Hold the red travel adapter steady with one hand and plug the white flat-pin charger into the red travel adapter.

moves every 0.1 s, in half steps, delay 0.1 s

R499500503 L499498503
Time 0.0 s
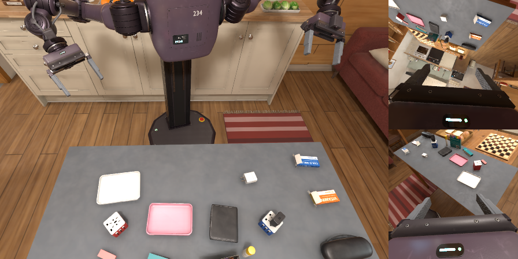C554 R411621382555566448430501428110e376605487 L606596394485555418596529501110e604576524

B501501496
B504502486
L500500500 B509505471
R501500497 B513507458
B517509447
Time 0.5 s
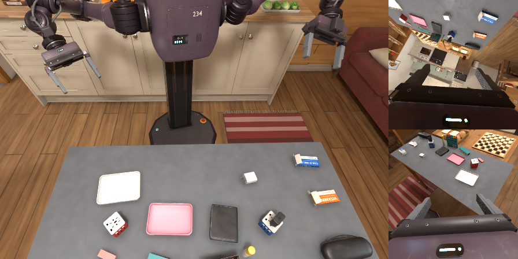C554 R407621385551566445426501433110e378605491 L602595385480555419596528495110e607576518

B519510438
B521511431
B522511428
B522511428
B521510431
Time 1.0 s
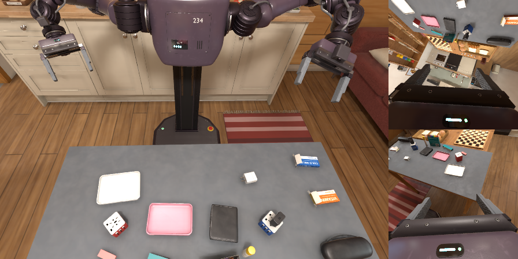C554 R394621398536566434412501453110e392605507 L583596349460555426591529472110e621576479

B520509436
B517509444
B514507455
B510505467
B506503481
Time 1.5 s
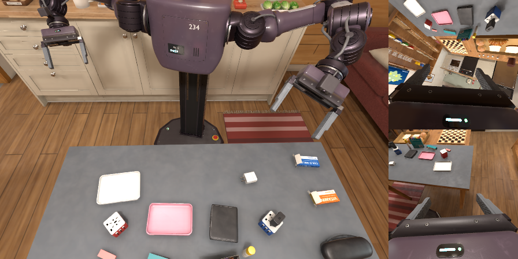C554 R386621411521566428404501473110e408605520 L560596323445555437583529453110e624576440

hold
hold
hold
hold
hold
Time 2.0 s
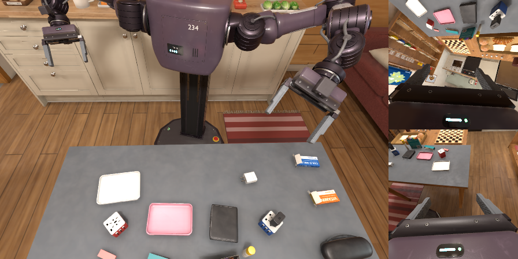C554 R385621413520566427403501475110e410605521 L557596322444555438582529451110e624576434

hold
hold
hold
L508520506499506496466
L516546511499514492500
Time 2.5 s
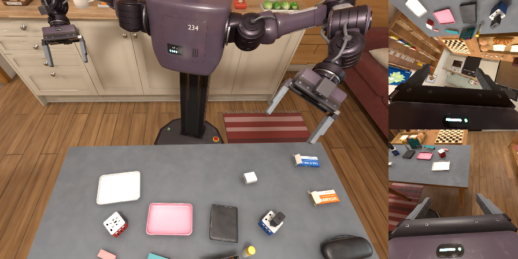C554 R385622413520566427403501475110e410605521 L558598322444555439582527450110e624575435

L527576516498522488500
L534598518497528484500
L536606519497530484500
L536610519497530486500
L532612521497530486500
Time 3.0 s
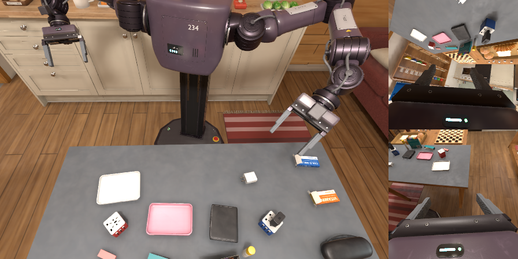C554 R385621413520566427403501475110e410605521 L565621326438561451571517432076e623573437

L530612519496530487500
L525612517496530487500
L520612516496530489500
L513610514496532489500e506528443
L504604511494534489500e508540442
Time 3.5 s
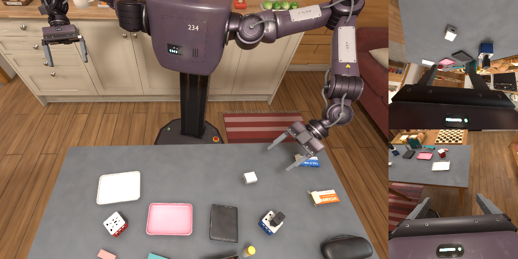C554 R385621413520566427403501475110e410605521 L572652330433567467549507413076e624573427

L492588509495532491500
L485570505496528493500
L480548503496522495500
L482528502497516497500
L488512502499510496500
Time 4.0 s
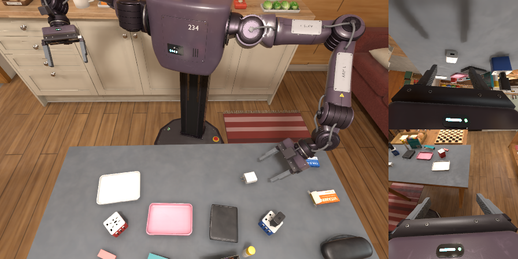C554 R385621413520566427403501475110e410605521 L569673332431570483524501403076e624585412

L496502501
hold
hold
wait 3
L499496503
hold
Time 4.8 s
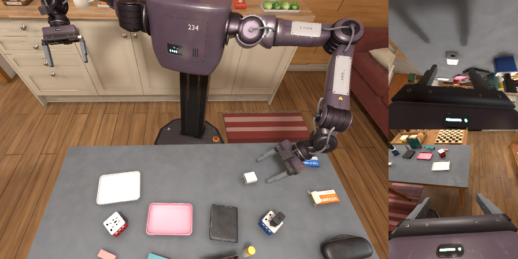C554 R385621413520566427403501475110e410605521 L568673332431571484522500403076e624586411

hold
hold
L488512502
L475526500498500501478
L466536499
L465538495
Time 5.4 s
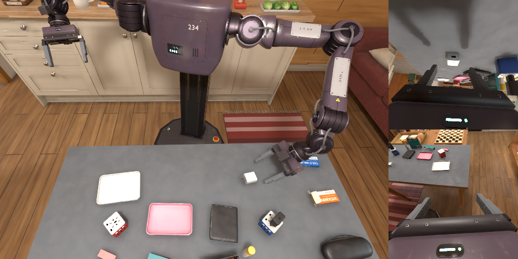C554 R385621413520566427403501475110e410605521 L565677331431571484522500402076e624590409

L467534496
L472528497
L478520497
L485514499
L492506501
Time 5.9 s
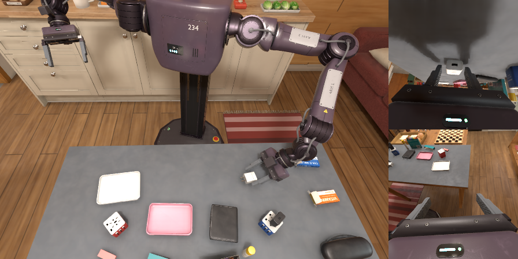C554 R385621413520566427403501475110e410605521 L557685330431571484522500402054e623596405

hold
hold
L501498502500500500460
L501498502500500500460
L500498500500500500460
L500498500500500500460
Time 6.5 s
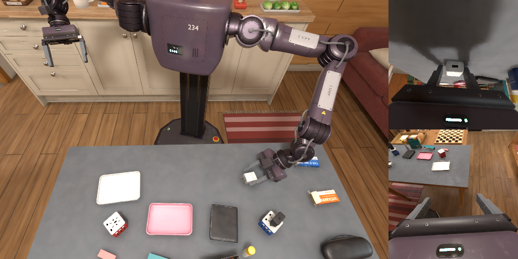C554 R385621413520566427403501475110e410605521 L556686330431571484522500402041e623596405

L501500502500500500464
hold
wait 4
R506506485500498500480 L496476501
R512514466500494500500 L491452499503496501500
R517522444497492499500 L478438491516480503500
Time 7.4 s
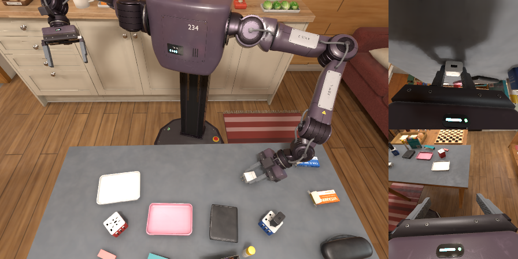C554 R385622411520566427403501475110e409605521 L556684330431571484522500403035e623595405

R524530427497490499500 L464438487530460507500
R527532419497490499500e435500457 L452442484539450510500
R527534417497490499500e432500449 L443448481540446512500
R526532415497490499500 L435452478541446514500
R529532416497490499500 L428456476541444514500
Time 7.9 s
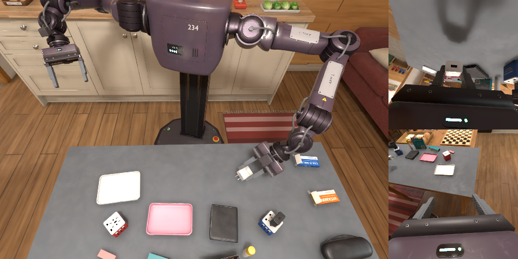C554 R392630391528565429406502466090e394604511 L546669326433571479554527420035e623593406

R529534416498492501500 L419460473541444514500
R529534416496492501500 L414464470541444516500
R529534416496490499500 L409468468541444516500
R527534419497490499500 L404472467539444516500
R529534418497492499500 L400474466538444519500e438552424
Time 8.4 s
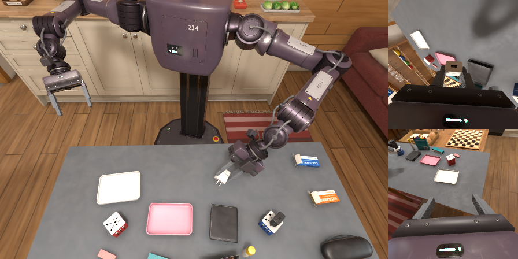C554 R399640368535563431410502457090e377598491 L523658317436572472577558474035e617606393

R529534418496492499500 L400478466538444519500e427544421
R529532418496492499500 L400482466538444519500e417540423
R531534418497492499500 L397484465539444521500e408536428
R531534418497492499500 L397488465537444521500e404530435
R531534418496490499500 L400492466535442522500
